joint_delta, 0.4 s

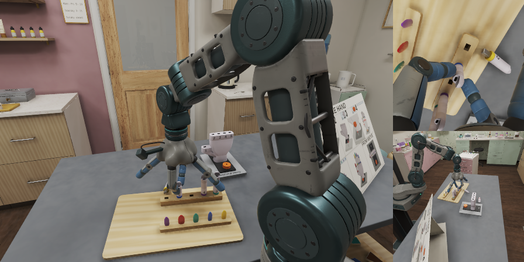R joints -27 3 12 116 0 52 54, 517 216 930, 0 0 -100, 87 -49 0, 17, tips 0 -18 157, 124 0 138, 0 18 158, -124 0 138. Torso joints 579. Base. Camera 35 297 1322, 88 -25 -41, -27 -96 0

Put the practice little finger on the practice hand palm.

R500500500500500500500483t500506498i497500503m500490496r503500502 B500500500
